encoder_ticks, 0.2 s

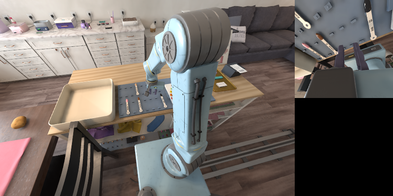R joints -20 16 -14 123 -7 49 7, 444 55 108, -1 0 -100, -30 -95 0, 22. Torso joints 427. Camera 14 170 608, 61 -13 -78, -20 -98 0
1824,2232,1892,3447,1969,2604,2125,22,427

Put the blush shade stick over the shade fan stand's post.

1766,2255,1926,3446,1971,2577,2166,22,427
